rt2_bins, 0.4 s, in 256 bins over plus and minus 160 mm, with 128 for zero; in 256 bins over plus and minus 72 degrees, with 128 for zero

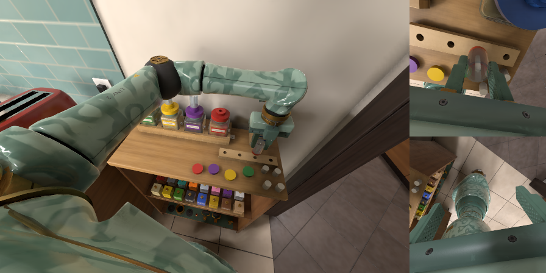R 299 -340 323, 0 -1 -100, -49 -87 1, 110. L 496 2 92, 0 0 -100, 27 -96 0, 32. Base. Head 27 48. Camera 148 35 462, 59 31 -74, 46 -89 0

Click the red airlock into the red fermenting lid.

0 128 128 128 128 128 128 0 143 174 176 128 128 128 197 128 128 128 128 128
